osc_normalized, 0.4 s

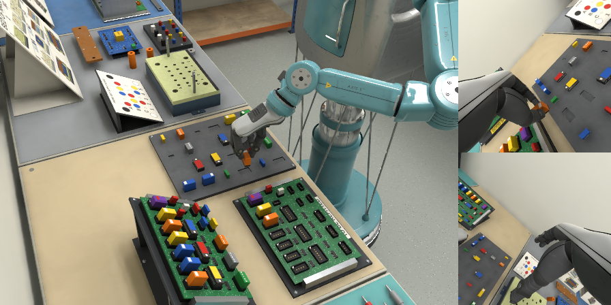R 467 69 393, 0 0 -100, 100 0 0, 96, tips 15 -12 123, 21 106 124, 4 106 125. L 499 266 83, 2 0 -100, -99 11 -3, 1, tips 15 -36 124, 16 -59 124, 7 -45 63. Base. Camera 868 944 780, -32 -67 -67, -91 42 1

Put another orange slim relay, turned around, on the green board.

[0.000, 0.000, 0.000, 0.000, 0.000, 0.000, -1.00, 0.000, 0.000, 0.000, 0.000, 0.000, 0.000, 0.000, 0.000, 0.000, 0.037, 0.540, 0.000, 0.007, -0.024, 0.813, 1.00, 0.000, 0.000, 0.000, 0.000, 0.000, 0.000, 0.000, 0.000, 0.000, 0.000, 0.000, 0.000]
